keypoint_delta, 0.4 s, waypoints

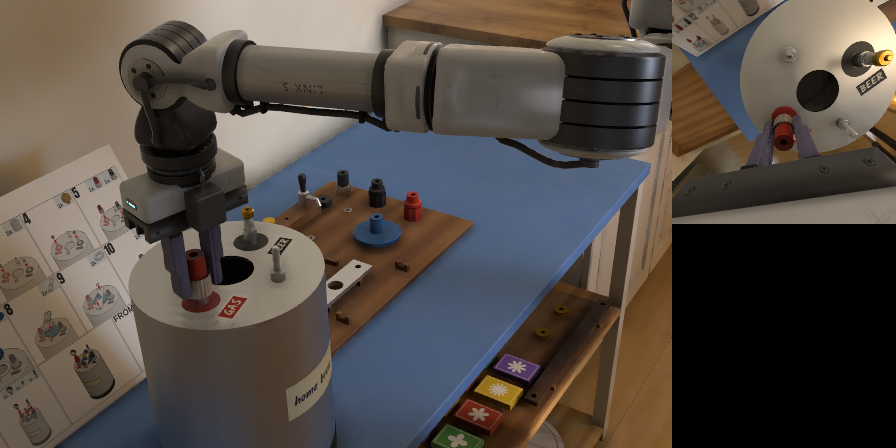R -163 486 732, -1 100 1, 75 1 66, 26. Base. Camera 776, -2 51 86, 100 5 0

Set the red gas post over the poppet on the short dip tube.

R500503500517501522483501478 B500500500
